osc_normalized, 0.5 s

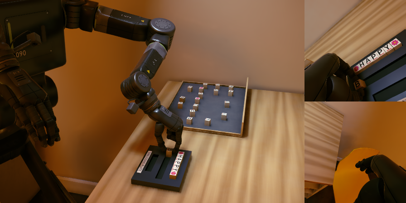R 413 -251 244, 0 0 -100, 100 0 0, 96, tips 15 -12 123, 21 106 124, 4 106 125, -13 107 122, -28 104 102. L 502 145 33, 2 1 -100, -93 -38 -3, 8, tips 16 -31 124, 15 -62 126, 6 -45 63, -10 -43 55, -22 -42 51. Base. Camera 1027 -663 619, -54 74 -41, 81 59 0

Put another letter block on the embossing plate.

[0.000, 0.000, 0.000, 0.000, 0.000, 0.000, -1.00, 0.000, 0.000, 0.000, 0.000, 0.000, 0.000, 0.000, 0.000, 0.000, 0.000, 0.000, 0.000, 0.000, 0.000, 0.000, -0.004, 0.080, 0.181, 0.000, 0.000, 0.000, 0.57, -0.003, 0.046, 0.000, -0.006, -0.060, -0.004, 0.000, 0.009, 0.046, 0.001, 0.015, 0.043, 0.004, 0.014, 0.036, 0.000, 0.000, 0.000]
